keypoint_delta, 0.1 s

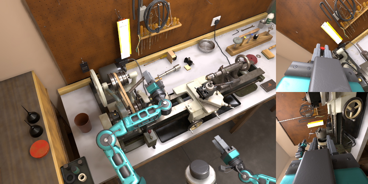R 402 1041 397, -46 8 88, 3 100 -7, 32. L 32 801 655, -37 0 93, 51 84 20, 15. Camera 1352, -1 83 56, 100 2 0

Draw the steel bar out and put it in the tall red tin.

R500500500500501500500501500 L443495489480486493493514496
